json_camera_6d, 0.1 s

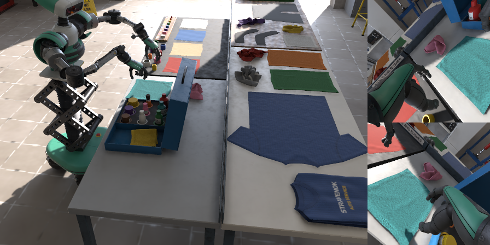R -287 -288 2233, 0 79 61, 100 -4 5, 60, tips 15 9 124, 24 84 126, 6 84 125, -10 40 66, -21 39 59. L -217 -443 2431, -1 83 55, -91 -23 34, 60, tips 15 -9 124, 24 -84 126, 7 -84 125, -10 -40 66, -21 -39 59. Base. Camera 2002, 0 -81 -58
{"right": {"position": [-0.287, -0.288, 2.233], "rotation": [-0.067, -0.609, 0.790, 0.998, -0.044, 0.051], "gripper": 0.060, "thumb": [0.015, 0.009, 0.124], "index": [0.024, 0.084, 0.126], "middle": [0.006, 0.084, 0.125], "ring": [-0.010, 0.040, 0.066], "little": [-0.021, 0.039, 0.059]}, "left": {"position": [-0.217, -0.443, 2.431], "rotation": [-0.410, 0.501, -0.762, -0.912, -0.234, 0.337], "gripper": 0.060, "thumb": [0.015, -0.009, 0.124], "index": [0.024, -0.084, 0.126], "middle": [0.007, -0.084, 0.125], "ring": [-0.010, -0.040, 0.066], "little": [-0.021, -0.039, 0.059]}, "base": [0.000, 0.000, 0.000]}

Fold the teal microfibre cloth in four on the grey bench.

{"right": {"position": [-0.274, -0.251, 2.235], "rotation": [-0.033, -0.619, 0.785, 0.999, -0.037, 0.013], "gripper": 0.060, "thumb": [0.015, 0.009, 0.124], "index": [0.024, 0.084, 0.126], "middle": [0.006, 0.085, 0.125], "ring": [-0.010, 0.040, 0.066], "little": [-0.021, 0.039, 0.059]}, "left": {"position": [-0.214, -0.398, 2.422], "rotation": [-0.386, 0.499, -0.775, -0.922, -0.214, 0.322], "gripper": 0.060, "thumb": [0.015, -0.009, 0.124], "index": [0.024, -0.084, 0.126], "middle": [0.007, -0.085, 0.125], "ring": [-0.010, -0.040, 0.065], "little": [-0.021, -0.040, 0.059]}, "base": [0.000, 0.000, 0.000]}
